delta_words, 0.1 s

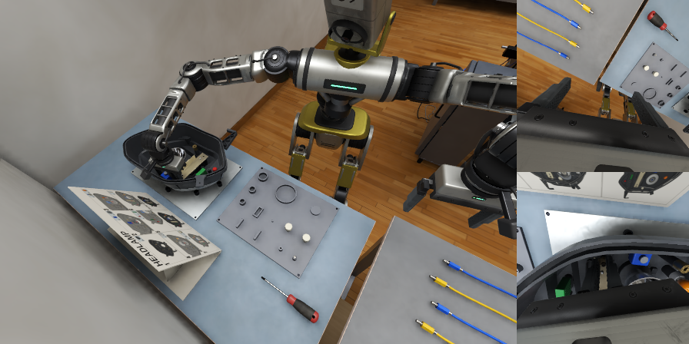R -360 746 500, 0 100 0, -96 0 29, 13. L 340 470 206, 0 100 0, -95 0 32, 110. Base. Camera 836, -5 82 57, 100 7 0

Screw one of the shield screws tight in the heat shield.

R right 2 down 1 ccw 29 open 1 L right 0
